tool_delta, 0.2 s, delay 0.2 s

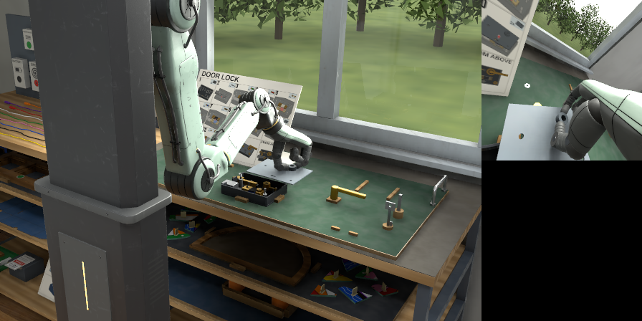R 164 653 1571, 5 100 -1, 93 -5 36, 9, tips 24 37 128, 25 75 131, 8 54 75, -13 52 67. Base. Camera 735, 0 37 93, 100 -1 0

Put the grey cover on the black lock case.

R520438508501499499491t500514494i502483491m500500500r500500500 B500500500
